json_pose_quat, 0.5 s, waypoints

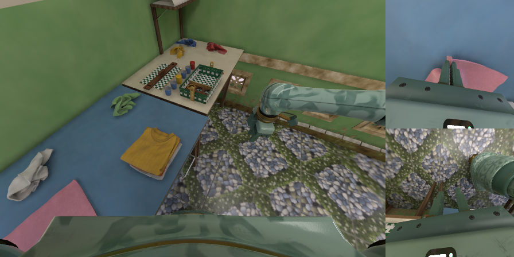R 430 -251 907, -2 0 -100, -99 13 2, 28. L -54 492 838, -1 0 -100, 44 90 0, 4. Base. Head 0 54. Camera 136 0 1370, 58 0 -81, 0 -100 0
{"right": {"position": [0.430, -0.251, 0.907], "rotation": [0.005, 0.661, -0.750, -0.008], "gripper": 0.028}, "left": {"position": [-0.054, 0.492, 0.838], "rotation": [0.006, -0.227, -0.974, 0.000], "gripper": 0.004}, "base": [0.000, 0.000, 0.000], "head": [0.001, 0.949]}

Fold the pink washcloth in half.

{"right": {"position": [0.431, -0.251, 0.907], "rotation": [0.005, 0.661, -0.750, -0.010]}, "left": {"position": [-0.036, 0.490, 0.838], "rotation": [0.007, -0.228, -0.974, 0.001], "gripper": 0.000}, "base": [-0.006, 0.003, 0.022], "head": [-0.007, 0.945]}
